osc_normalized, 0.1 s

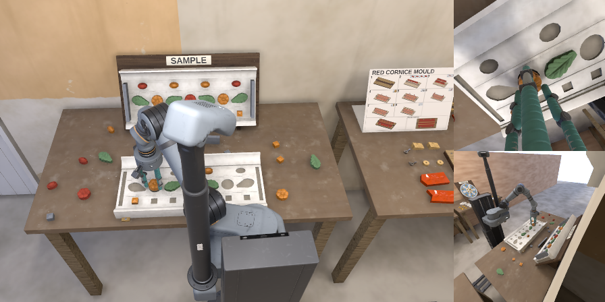R 419 346 63, 0 0 -100, 22 -97 0, 51. Base. Camera -488 156 1314, 64 -7 -76, -9 -100 2

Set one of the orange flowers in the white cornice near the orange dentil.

[0.000, 0.001, -0.007, 0.000, 0.000, 0.000, 0.33, 0.000, 0.000, 0.000]
